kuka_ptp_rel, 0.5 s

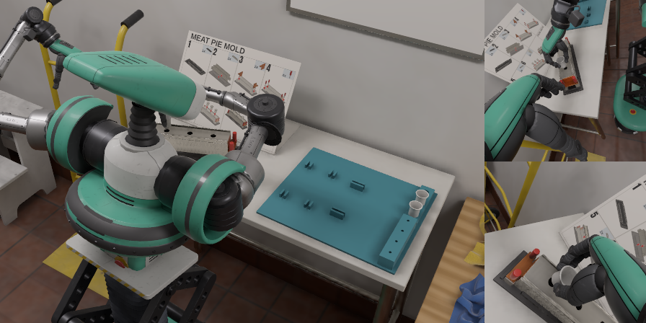R joints 107 -8 -90 92 64 -74 68, 390 248 114, 1 -1 -100, 81 59 0, 20, tips 15 27 125, 24 61 125, 6 63 125, -10 42 57, -21 42 52. L joints 107 117 -70 105 134 -105 -43, 245 461 229, -19 -15 -97, -62 78 0, 96, tips 15 12 123, 21 -106 124, 4 -106 125, -13 -107 122, -28 -104 102. Torso joints 215. Base. Camera -648 -762 1105, 64 44 -63, 58 -82 2

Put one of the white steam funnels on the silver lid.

R: PTP_REL {A1 -0.58, A2 -0.12, A3 -0.83, A4 0.32, A5 -0.87, A6 0.25, A7 0.47}
R: GRIP(4.5)
